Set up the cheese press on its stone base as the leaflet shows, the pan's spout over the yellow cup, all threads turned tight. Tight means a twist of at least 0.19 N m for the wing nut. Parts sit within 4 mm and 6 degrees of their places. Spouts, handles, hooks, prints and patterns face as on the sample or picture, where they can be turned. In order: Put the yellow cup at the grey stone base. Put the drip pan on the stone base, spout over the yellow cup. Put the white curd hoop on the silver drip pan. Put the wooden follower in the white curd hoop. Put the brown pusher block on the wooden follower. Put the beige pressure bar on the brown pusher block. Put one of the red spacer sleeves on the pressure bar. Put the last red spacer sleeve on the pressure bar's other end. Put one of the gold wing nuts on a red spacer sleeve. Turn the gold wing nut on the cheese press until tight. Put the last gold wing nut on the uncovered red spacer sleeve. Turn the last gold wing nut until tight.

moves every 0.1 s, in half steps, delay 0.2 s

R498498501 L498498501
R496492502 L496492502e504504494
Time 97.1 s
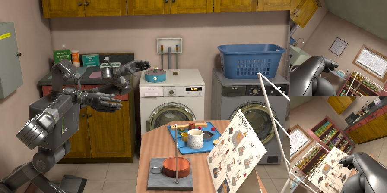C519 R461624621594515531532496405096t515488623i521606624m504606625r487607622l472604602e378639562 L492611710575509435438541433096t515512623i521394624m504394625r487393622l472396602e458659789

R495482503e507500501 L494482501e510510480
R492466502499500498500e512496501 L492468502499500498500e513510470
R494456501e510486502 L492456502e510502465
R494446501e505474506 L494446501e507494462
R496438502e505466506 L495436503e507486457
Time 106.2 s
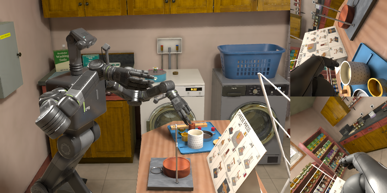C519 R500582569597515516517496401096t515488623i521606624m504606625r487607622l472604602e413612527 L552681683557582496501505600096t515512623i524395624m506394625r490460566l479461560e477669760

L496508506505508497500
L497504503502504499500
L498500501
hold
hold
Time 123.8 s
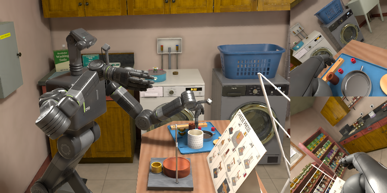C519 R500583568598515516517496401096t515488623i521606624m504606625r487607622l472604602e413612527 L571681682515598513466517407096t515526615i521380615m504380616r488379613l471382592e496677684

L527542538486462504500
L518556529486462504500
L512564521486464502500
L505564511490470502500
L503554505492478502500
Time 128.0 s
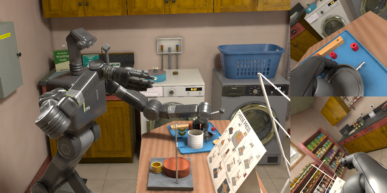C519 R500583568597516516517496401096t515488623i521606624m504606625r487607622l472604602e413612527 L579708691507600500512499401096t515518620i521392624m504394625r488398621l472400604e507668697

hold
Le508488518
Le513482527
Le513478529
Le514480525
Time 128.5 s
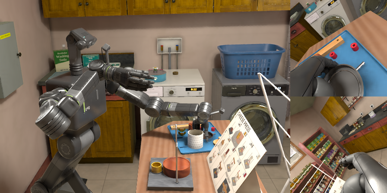C519 R500583568597515516517496401096t515488623i521606624m504606625r487607622l472604602e413612527 L579708691507600500512500401096t515518620i521392624m504394625r488398621l472400604e509664702

Le512480521
Le511478519
Le511476519
Le512476516
Lt498480504i498516504e511476515
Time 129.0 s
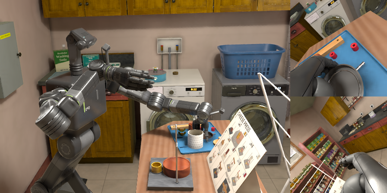C519 R500582568598515516517496401096t515488623i521606624m504606625r487607622l472604602e413612527 L579708691507600500512499401096t515518620i522393624m504394625r488398621l472400604e512659708

Le510476513
Le510474513
Le511474510
Le510472508
Le510472507
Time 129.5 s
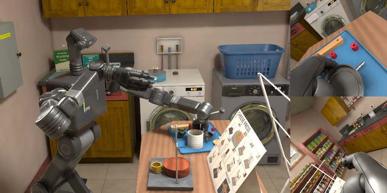C519 R500583568597516516517496401096t515488623i521606624m504606625r487607622l472604602e413612527 L579708691507600500512499401096t515518620i521393624m504394625r488398621l472400604e515652711

Le509472505
Le510472502
Le510472502
Le509470500
Le508470498
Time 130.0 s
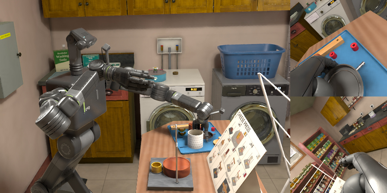C519 R500583568597516516517496401096t515488623i521606624m504606625r487607622l472604602e413612527 L579708691507600500512499401096t515518620i521393624m504394625r488398621l472400604e517645713

Le507470497
Le507472497
L496498502e507472497
L496482502500506500500e506470508
L498458501500514500500t498481504i498516504r502507501
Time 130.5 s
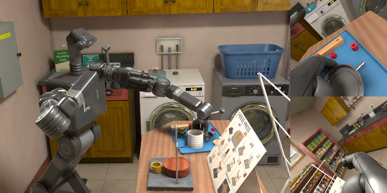C519 R500583568597516516517496401096t515488623i521606624m504606625r487607622l472604602e413612527 L579708691507600500512499401096t515518620i521393624m504394625r488398621l472400604e519638712

L498436501500524500500
L496426502500534500500
L496424500500540500500
L497424497500542500500
L494430492500542500500
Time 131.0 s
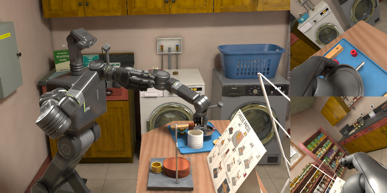C519 R500582569597515516517496401096t515488623i521606624m504606625r487607622l472604602e412612527 L578694691507600498489499401096t515518620i521393624m504394625r488398621l472400604e519629722

L491434485500542500500e496460528
L486440474500542500500
L481446465500542500500
L475456456500540500500
L472460449500540500500t498482504m500510501
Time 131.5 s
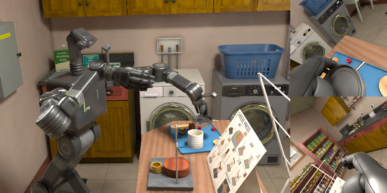C519 R500583569597516516517496401096t515488623i521606624m504606625r487607622l472604602e412612527 L576679686506600496454499411096t515518620i521393624m504394625r488398621l472400604e517620730

L470462444500542500500
L469464442500542500500
L469464442500542500500
Re500500500 L468466440500542500500e501480493
L468466440500542500500e501480493
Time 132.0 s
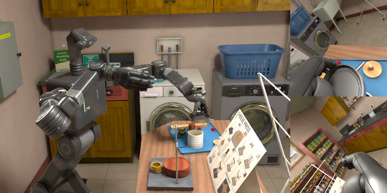C519 R500583568597516516517496401096t515488623i521606624m504606625r487607622l472604602e412612527 L569670672504600495426500433096t515518620i521394624m504394625r488399621l472400604e517617731

L469466442498540501500e500480491
L469466442498540501500
L468466440500542500500
L470462441500542500500
L469464442500542500500
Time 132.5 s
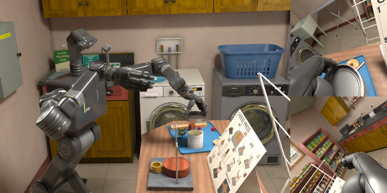C519 R500582568597515516517496401096t515488623i521606624m504606625r487607622l472604602e413612527 L561662657502600494407499464096t515518620i521394624m504394625r488399621l472400604e517612728

L468466440498542501500
L469466442498542501500
L469466442500542500500
L469464442500542500500
L468464440500542500500
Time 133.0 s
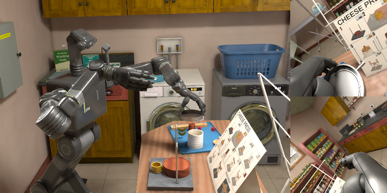C519 R500583568597516516517496401096t515488623i521606624m504606625r487607622l472604602e413612527 L554654642499600494400499500096t515518620i521394624m504394625r488399621l472400604e518610724

L468464440498542501500
L469466442498540501500
L469466442498542501500t499482504r501507502
L469466442500542500500
L469466442500542500500
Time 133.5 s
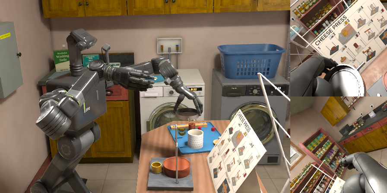C519 R500583568597516516517496401096t515488623i521606624m504606625r487607622l472604602e413612527 L546646627496600494407498536096t515518620i521394624m504394625r488399621l472400604e519607718

L469466442499542498500i498515504m501509501r501505501e502488466
L469466442497542499500e501486464
L470470445498540501500
L471478447498540501500
L474488453500542500500
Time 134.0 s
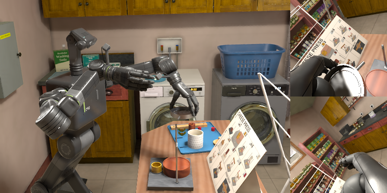C519 R500583568597516516517496401096t515488623i521606624m504606625r487607622l472604602e412611527 L538638612494600496426499567096t516518620i521393624m504395626r488399622l472400604e519605709

L475498456500542500500
L478510462500542500500
L480520465498542501500
L481532469498542501500
L486542474497540499500t497482504i498516504r502505501
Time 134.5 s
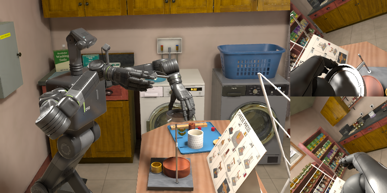C519 R500583568598516516517496401096t515488623i521606624m504606625r487607622l472604602e412611527 L532639601493600498455498589096t516518620i521393624m504395626r488399622l472400604e520609700

L488554479499540498500
L491566485500542500500e502546479
L490576489500542500500e501548482
L493586494500542500500e499556483
L497598497500542500500e495562485
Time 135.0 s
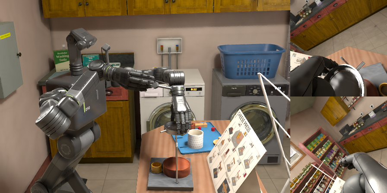C519 R500583568597516516517496401096t515488623i521606624m504606625r487607622l472604602e413612527 L530654595492600501490498599096t516518620i521394624m504395626r488399622l472400604e520619695

L497600499498540501500
L499570503498526501500
L497528503
L499498503499502498500
hold
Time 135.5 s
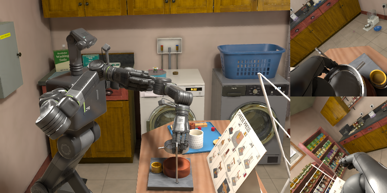C519 R500583568597516516517497401096t515488623i521606624m504606625r487607622l472604602e412612527 L529674594492600502516499599096t516518620i521394624m504395626r488399622l472400604e519632691

L499496503
L499516503500508500500
L499554503500522500500
L499580503500530500500
L498578501500530500500
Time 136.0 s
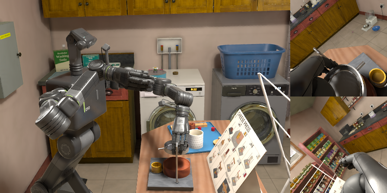C519 R500583568598515516517496401096t515488623i521606624m504606625r487607622l472604602e412612527 L529678594493600503522499597096t516518620i521394624m504395626r488399622l472400604e519634690

L498552501499520498500
L497524503499510498500
hold
hold
hold
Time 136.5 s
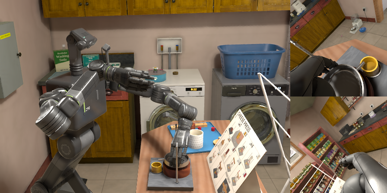C519 R500583568597515516517497401096t515488623i521606624m504606625r487607622l472604602e412611527 L529690594494600503537499593096t516518620i521394624m504395626r488399622l472400604e516641686

hold
L498500501
L498502501499500498500t496482504i499516504r502504501
L498504501
L498506501499500498500
L498506501499500498500
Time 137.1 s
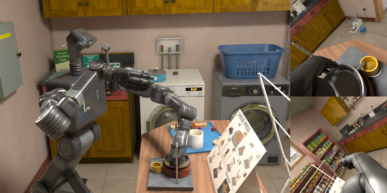C519 R500583568597515516517496401096t515488623i521606624m504606625r487607622l472604602e412612527 L529691594494600503537499593096t514519620i521394624m505395626r488399622l472400604e516641686

L498506501
L499506503e502494499
L499506503t499482504m500509501r501504501e500496500
L499502503
hold
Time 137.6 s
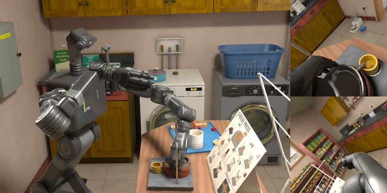C519 R500583568598515516517496401096t515488623i521606624m504606625r487607622l472604602e412611527 L529693594495600503537499593096t514519620i521394624m505395626r488398622l472400604e516641686

hold
Lt500486503i498513503m500508501r501503501
Lt500495502i499505502m500503501r500501500
Lt500501500i500499500m500499500r500499500
Lt499502499m500499499r500499500l500499499
Lt499501499i500498499m500498499r500498500l500497498
Lt499502498i500498498m500497498r500497499l500496498
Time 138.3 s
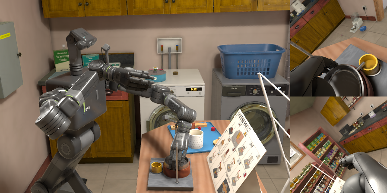C519 R500583568598515516517496401096t515488623i521606624m504606625r487607622l472604602e412611527 L529693594495600503537499593096t515521619i521393624m504394626r488398622l472400604e516642686

Lt500503497i500494496m500494496r500493497l500494496
Lm500493496r500490495l500493496
Lt501498500r500491496l500494496
Lt501496502l500495497
Lr500498499
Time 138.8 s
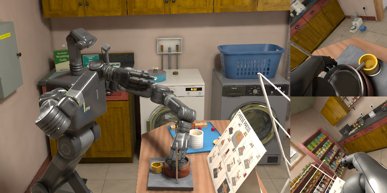C519 R500583568597516516517496401096t515488623i521606624m504606625r487607622l472604602e412611527 L529694594495600503537499593096t514525616i521387620m504387621r488389619l472391599e516642686

hold
hold
L499498503l500499499
L499496503
L499476503500498500500
L499452503498496501500
